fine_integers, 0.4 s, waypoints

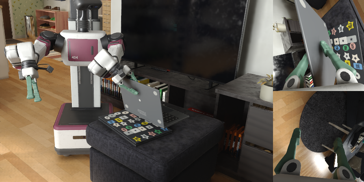R 664 -162 614, 46 18 -87, 89 -1 46, 100. L 600 281 624, 15 72 -68, 46 -66 -60, 10. Camera 1787 135 1047, -94 11 -34, 11 99 4
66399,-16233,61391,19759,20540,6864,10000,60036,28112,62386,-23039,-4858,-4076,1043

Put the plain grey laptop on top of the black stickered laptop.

66289,-16314,61506,19748,20532,6906,10000,60281,18977,61809,-22971,-3864,-4234,42
